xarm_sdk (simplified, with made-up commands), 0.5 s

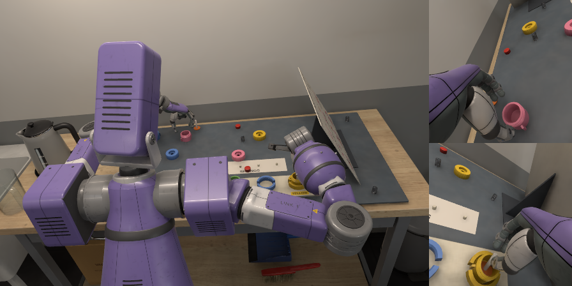R 352 -456 81, 0 0 -100, 94 -34 0, 14, tips 15 32 124, 24 61 125, 6 62 125, -10 40 66. L 674 -12 77, 0 0 -100, -49 87 0, 54, tips 15 -12 125, 24 -81 126, 6 -82 126, -10 -40 66. Base. Camera -505 -285 855, 80 10 -59, 3 -99 -12
right.set_servo_cartesian([351.8, -455.5, 81.1, 179.9, -0.2, 69.8])
right.set_gripper_position(123)
right.move_thumb(15.0, 32.3, 124.2)
right.move_index(24.0, 60.9, 125.2)
right.move_middle(6.2, 61.6, 124.9)
right.move_ring(-10.0, 40.2, 65.8)
left.set_servo_cartesian([673.7, -11.8, 77.3, -179.8, 0.0, -150.4])
left.set_gripper_position(481)
left.move_thumb(15.0, -12.2, 124.6)
left.move_index(24.0, -81.4, 125.5)
left.move_middle(6.0, -81.6, 125.5)
left.move_ring(-10.0, -40.0, 65.8)
base.move(0.0, 0.0, 0.0)

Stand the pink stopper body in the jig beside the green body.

right.set_servo_cartesian([351.5, -455.7, 106.0, 179.9, -0.2, 69.8])
right.set_gripper_position(125)
right.move_thumb(15.5, 32.5, 124.3)
right.move_middle(6.2, 62.0, 124.9)
right.move_ring(-10.0, 40.2, 65.9)
left.set_servo_cartesian([673.7, -11.9, 77.3, -179.8, 0.0, -150.4])
left.set_gripper_position(482)
left.move_thumb(15.4, -12.2, 124.6)
left.move_index(24.0, -81.8, 125.5)
left.move_middle(6.0, -81.7, 125.5)
left.move_ring(-10.0, -40.0, 65.6)
base.move(-0.2, -0.3, 0.0)
